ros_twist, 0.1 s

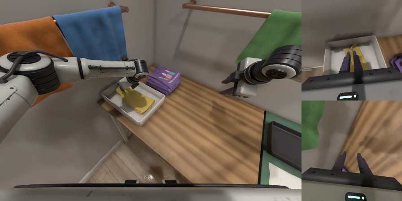R 517 -361 940, 55 -16 -82, -79 22 -58, 44. L 615 172 843, 39 49 -77, 78 -62 0, 12. Base. Head 0 50. Camera 147 0 1280, 64 0 -77, 0 -100 0

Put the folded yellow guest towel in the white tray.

right_twist: {linear: {x: 0.000, y: 0.000, z: 0.000}, angular: {x: 0.00, y: 0.00, z: 0.00}}
right_gripper: {position: 0.044}
left_twist: {linear: {x: 0.008, y: 0.024, z: -0.039}, angular: {x: -0.10, y: 0.01, z: -0.01}}
left_gripper: {position: 0.007}
cmd_vel: {linear: {x: 0.000, y: 0.000}, angular: {z: 0.00}}
head: {pan: 0.00, tilt: 0.00}
